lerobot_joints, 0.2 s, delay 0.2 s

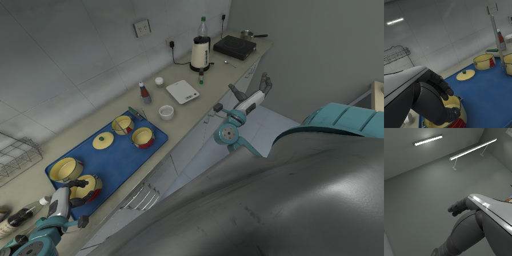R joints -22 14 -4 135 88 79 -34, 310 -436 1202, 81 -58 6, -55 -74 39, 96, tips 15 -12 123, 21 106 124, 4 106 125. L joints 47 69 -102 123 -33 -53 132, 384 250 955, 37 -30 -88, -93 -18 -32, 26, tips 15 -26 124, 21 -67 125, 4 -68 126. Torso joints 452. Base. Head -34 56. Camera 88 -40 1497, 47 -31 -83, -56 -83 0
{"right_j1.pos": -21.9, "right_j2.pos": 13.8, "right_j3.pos": -4.4, "right_j4.pos": 134.9, "right_j5.pos": 87.6, "right_j6.pos": 79.4, "right_j7.pos": -33.7, "right_grip.pos": 100, "right_thumb_x.pos": 15.0, "right_thumb_y.pos": -12.0, "right_thumb_z.pos": 123.1, "right_index_x.pos": 21.2, "right_index_y.pos": 105.6, "right_index_z.pos": 124.3, "right_middle_x.pos": 4.0, "right_middle_y.pos": 106.3, "right_middle_z.pos": 125.3, "left_j1.pos": 47.4, "left_j2.pos": 68.7, "left_j3.pos": -102.5, "left_j4.pos": 123.3, "left_j5.pos": -33.2, "left_j6.pos": -53.0, "left_j7.pos": 132.1, "left_grip.pos": 27, "left_thumb_x.pos": 14.8, "left_thumb_y.pos": -26.0, "left_thumb_z.pos": 123.9, "left_index_x.pos": 21.0, "left_index_y.pos": -67.0, "left_index_z.pos": 125.0, "left_middle_x.pos": 4.2, "left_middle_y.pos": -67.5, "left_middle_z.pos": 125.5, "t1.pos": 452.3, "forward.pos": 0.0, "left.pos": 0.0, "turn_left.pos": 0.0, "pan.pos": -34.0, "tilt.pos": 55.8}

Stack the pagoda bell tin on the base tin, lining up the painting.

{"right_j1.pos": -21.9, "right_j2.pos": 13.8, "right_j3.pos": -4.4, "right_j4.pos": 135.0, "right_j5.pos": 87.7, "right_j6.pos": 79.4, "right_j7.pos": -33.8, "right_grip.pos": 100, "right_thumb_x.pos": 15.0, "right_thumb_y.pos": -12.0, "right_thumb_z.pos": 123.1, "right_index_x.pos": 21.2, "right_index_y.pos": 105.6, "right_index_z.pos": 124.3, "right_middle_x.pos": 4.0, "right_middle_y.pos": 106.3, "right_middle_z.pos": 125.3, "left_j1.pos": 45.7, "left_j2.pos": 70.1, "left_j3.pos": -104.0, "left_j4.pos": 121.0, "left_j5.pos": -34.6, "left_j6.pos": -54.6, "left_j7.pos": 145.6, "left_grip.pos": 28, "left_thumb_x.pos": 14.9, "left_thumb_y.pos": -25.6, "left_thumb_z.pos": 123.9, "left_index_x.pos": 21.0, "left_index_y.pos": -67.1, "left_index_z.pos": 125.0, "left_middle_x.pos": 4.1, "left_middle_y.pos": -67.6, "left_middle_z.pos": 125.5, "t1.pos": 451.7, "forward.pos": 0.2, "left.pos": 0.0, "turn_left.pos": 0.0, "pan.pos": -34.0, "tilt.pos": 55.8}
